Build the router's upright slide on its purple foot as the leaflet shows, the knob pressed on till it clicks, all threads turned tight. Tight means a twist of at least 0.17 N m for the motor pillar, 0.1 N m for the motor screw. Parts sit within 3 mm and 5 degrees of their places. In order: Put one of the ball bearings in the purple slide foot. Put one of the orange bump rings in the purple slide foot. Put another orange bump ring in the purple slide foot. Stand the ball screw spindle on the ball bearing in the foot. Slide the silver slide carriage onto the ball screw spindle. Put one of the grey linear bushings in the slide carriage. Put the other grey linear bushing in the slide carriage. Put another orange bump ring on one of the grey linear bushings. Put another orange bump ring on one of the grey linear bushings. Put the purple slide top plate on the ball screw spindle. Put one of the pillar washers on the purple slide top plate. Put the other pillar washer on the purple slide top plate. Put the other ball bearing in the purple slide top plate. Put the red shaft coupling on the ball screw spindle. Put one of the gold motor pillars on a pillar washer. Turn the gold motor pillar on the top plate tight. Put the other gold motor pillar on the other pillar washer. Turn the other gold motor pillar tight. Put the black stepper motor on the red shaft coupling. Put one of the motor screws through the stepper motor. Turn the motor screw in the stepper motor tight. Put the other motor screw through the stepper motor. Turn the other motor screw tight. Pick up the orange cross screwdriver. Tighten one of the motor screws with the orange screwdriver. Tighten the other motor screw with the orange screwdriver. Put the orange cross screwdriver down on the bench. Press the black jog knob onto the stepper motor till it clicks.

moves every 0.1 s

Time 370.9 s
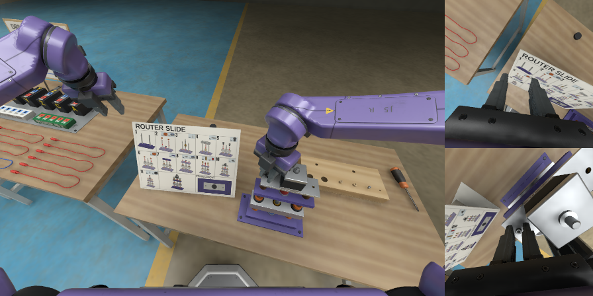C550 R535608316500600500567500426016e607531278 L420582358494594534598500517038e381548269 E500550

R500499500500422500500
R500499500500423500500
R500500500500423500500
R500500499500423500500
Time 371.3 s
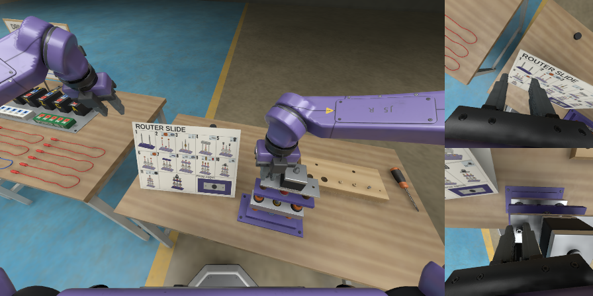C550 R535608316500600500600500506016e607532278 L420582358494594534598500517038e381548269 E500550

R500500500500422500500
R500500500500422500500
R500500500500422500500
R500500500500423500500
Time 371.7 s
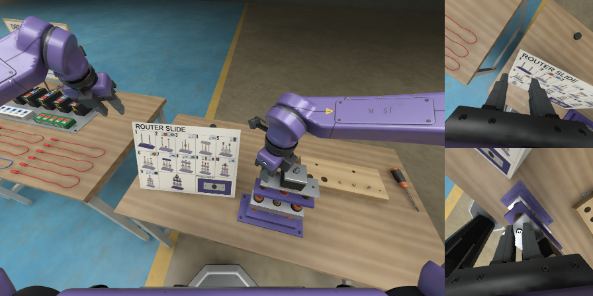C550 R535608316500600500572500569016e608533279 L420582358494594534598500517038e381548269 E500550

R500500500500423500500
R500500500500423500500
R500500500500422500500
R500499500500422500500
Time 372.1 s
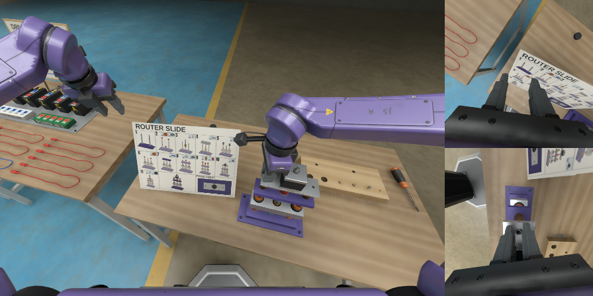C550 R535608316500600500491500600016e608534279 L420582358494594534598500517038e381548269 E500550

R500499499500422500500
R500499499500423500500
R501500500500423500500
R500500500500423500500
